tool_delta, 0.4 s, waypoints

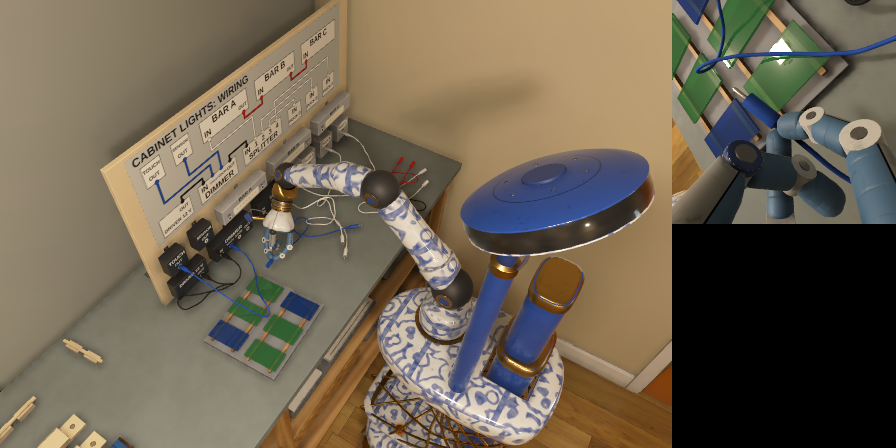R -193 1261 962, -20 82 -55, 27 58 77, 12, tips 0 28 100, 7 0 142, -7 0 142. Base. Camera 1360, 0 76 65, 100 0 0

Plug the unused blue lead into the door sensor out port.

R478439442505516510501t500500500i485497491m512500494 B500500500
